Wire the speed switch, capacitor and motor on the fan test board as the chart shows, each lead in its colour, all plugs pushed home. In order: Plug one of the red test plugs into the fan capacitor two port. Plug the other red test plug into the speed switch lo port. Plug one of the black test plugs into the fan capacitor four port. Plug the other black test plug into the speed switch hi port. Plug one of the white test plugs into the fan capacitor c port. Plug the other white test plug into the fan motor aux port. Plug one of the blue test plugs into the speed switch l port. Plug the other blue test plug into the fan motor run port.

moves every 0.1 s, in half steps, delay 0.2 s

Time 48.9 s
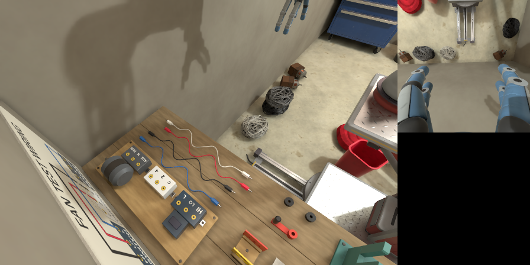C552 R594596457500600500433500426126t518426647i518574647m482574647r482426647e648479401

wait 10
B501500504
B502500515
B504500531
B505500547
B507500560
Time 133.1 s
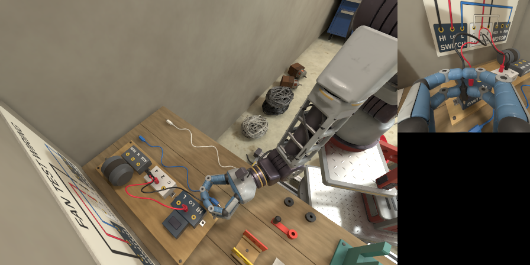C552 R500634287408516464463501593000t518492630i518505630m482512629r482487629e577530321

R458512480490502521500
R473510489
R489508495
hold
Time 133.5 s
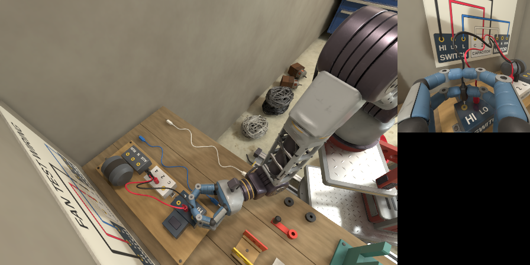C552 R492635283407498464464502593000t518492630i518505630m482512629r482487629e567544314

hold
hold
hold
hold
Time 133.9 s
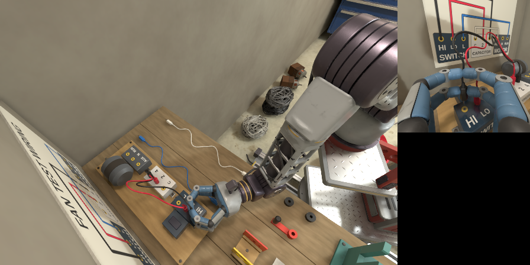C552 R491636282407496465464502593000t518492630i518505630m482512629r482487629e566546314

hold
R500506500498500504500
R502510500
R502514500
R502510500500500502500
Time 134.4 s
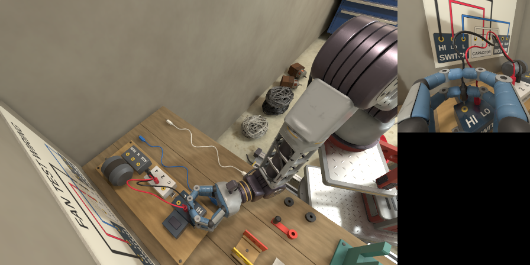C552 R491636282407495465464502593000t518492630i518505630m482512629r482487629e565547313

R500514500
R500512502
R500512502
R500512500
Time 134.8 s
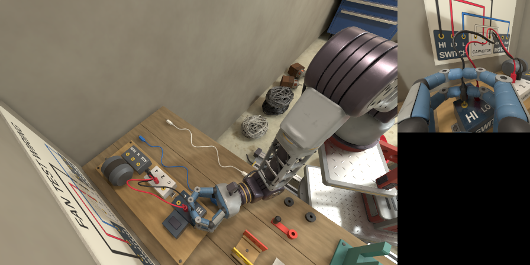C552 R491639282407493465464502593000t518492630i518505631m482512629r482487629e564550312

R500510500i500488492
R500508500
hold
hold
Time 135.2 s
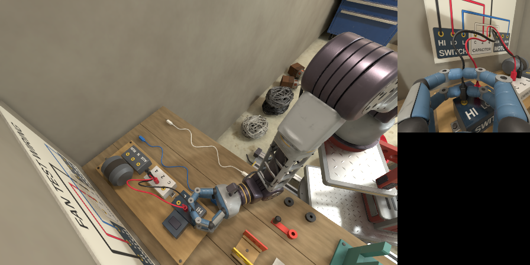C552 R491641282407493465464502593000t518492630i518505631m482512629r482487629e563552312

hold
hold
R500506500t500512492i500482487m500484490r500516490
R500512500t500516489i500476481m500478485r500522485
R500516500t500516488i500476480m500478485r500523485
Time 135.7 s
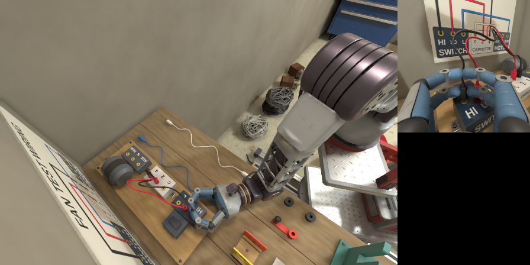C552 R491641282407493465464502593000t518493630i518505631m482512629r482487629e562552312

R500520500m500478485
R500522502
R502524502t501515489i500477482m500479486r500522486
Rt501514490i500478483m500480488r500520488
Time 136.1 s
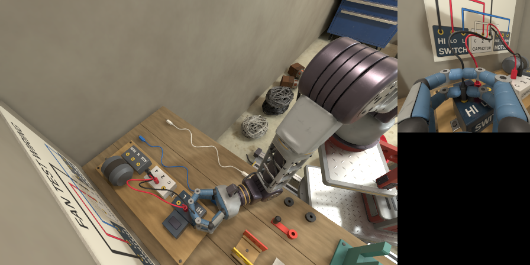C552 R491643282407493465464502593000t518493630i518504630m482511629r482487629e562553311

R500516500t500513492i500480486m500482490r500518490
Ri500481486m500483490r500517490
Rt500513491r500518490
Rt500512492i500482487m500484492r500516492
R498510500t500509493i500485489m500486493r500514493
R498506500t500501497i500496495m500495497r500506497
R496502498t500490501i500510499m500505501r500497501
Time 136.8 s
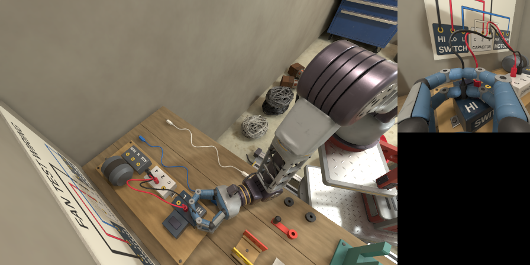C552 R492643282407493465464502593000t518493630i518504631m482511628r482488629e561554311

Rt500488501i500515500m500508502r500493502
Rt500488501i500516501m500509502r500492502
R498500500t500494500i500509501m500507502r500493502
Rt500499499i500503500m500502500r500498500
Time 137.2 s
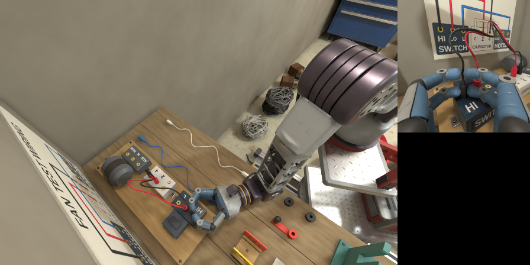C552 R491644282407494465464502593010t518485631i518511629m482515629r482485629e561554311

Rt500501500
Rm500499500
R504498502r500501500
R521492508501500494500
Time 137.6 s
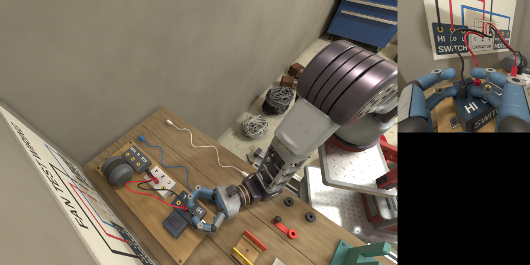C552 R491644282407493465464502593024t518480631i518520630m482520630r482480631e561554311

R540482514501498488500
R546468516498496478500
R540462516493496471500
R534458517491498465500
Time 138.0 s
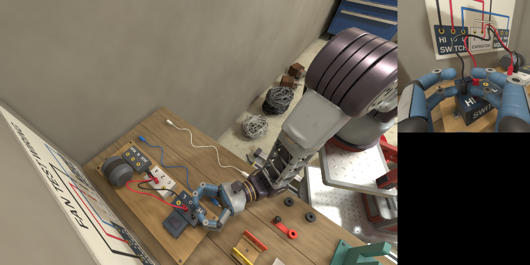C552 R496641284407498464464503593023t518481631i518520630m482520631r482480631e564550312

R530468521488500461500
R529476525488502461500
R527484530488504461500
R527490532490506461500
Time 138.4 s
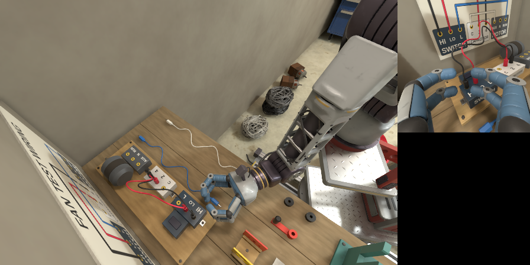C552 R502635287409516462464516592023t518481631i518520630m482519631r482481631e575533320

R529494533492508459500
R530496535492510461500
R530498537492512461500
R528502538492514461500
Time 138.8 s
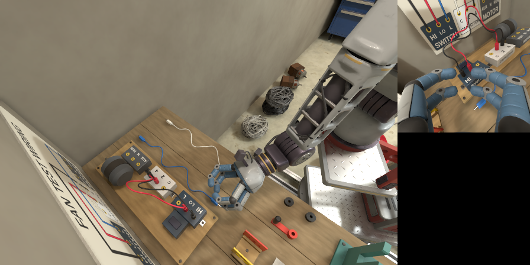C552 R508634293415537463475532591023t518481631i518520630m482519631r482481631e587520329

R530500537494514462500
R530502537494516462500
R530502537494516462500
R528504540496518462500
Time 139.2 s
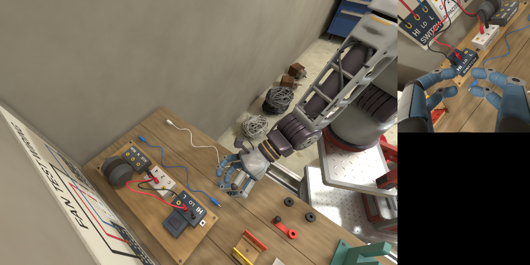C552 R515634302425559469495542591023t518481631i518520630m482519631r482481631e597513338

R528504540499518464500
R526508536501520464500
R526510536503520464500
R525514534503520464500
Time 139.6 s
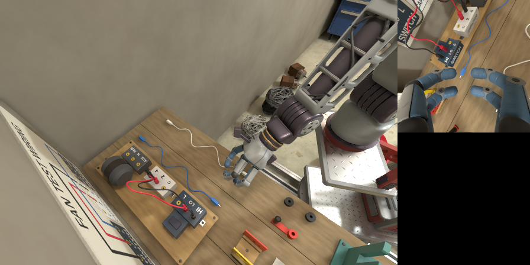C552 R521636310439575476517543589023t518481631i518520630m482519631r482481631e605508343

R523516534503520464500
R521522532507520463500
R521526532509520465500
R519530530511520465500
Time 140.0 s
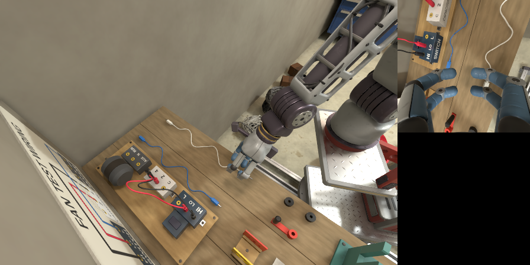C552 R527639317457589484539534585023t518481631i518520630m482519631r482481631e607507346

R519536526511518465500
R514542523511516465500
R514546521511516467500
R509544515509514473500
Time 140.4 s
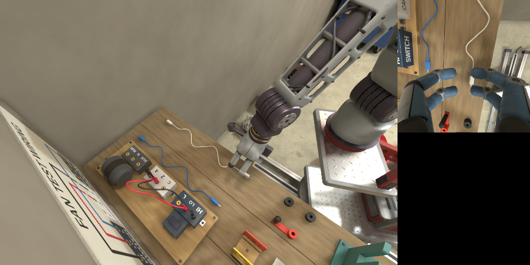C552 R531646323479598495556516581023t518481631i518520630m482519631r482481631e601510345

R507536509508510479500
R505522506505504489500
R502510502
hold
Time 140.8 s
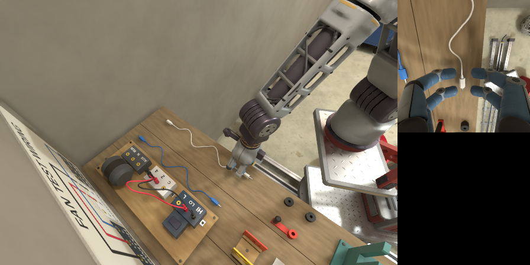C552 R534654326496600502565501576023t518481631i518520630m482519631r482481631e591515342

R498502500
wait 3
R501516492
R501532486
R501542486502500498500
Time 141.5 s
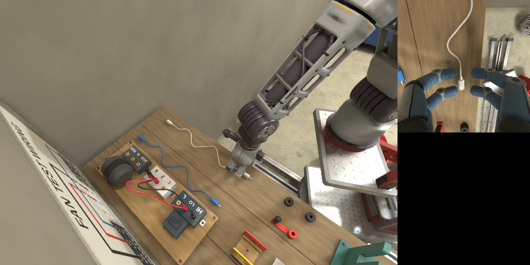C552 R534655326496600503565500576023t518481631i518520630m482519631r482481631e589516342

R499538492
R500534496
R500530500
R502520500
